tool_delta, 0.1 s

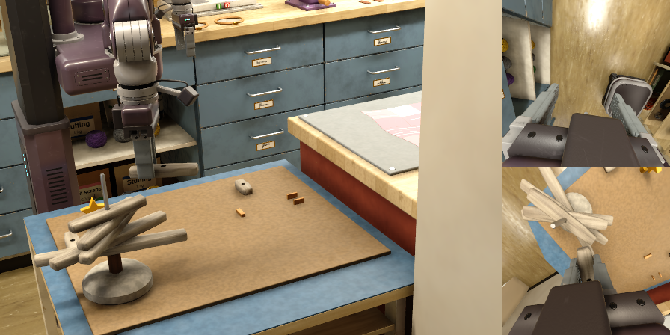R -209 505 1185, 0 100 -1, 0 1 100, 26. L -250 607 2409, 0 100 0, 39 0 -92, 94. Base. Camera 737, -2 40 92, 100 5 0

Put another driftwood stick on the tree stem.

R549499475499500513474 L500500500 B500500500
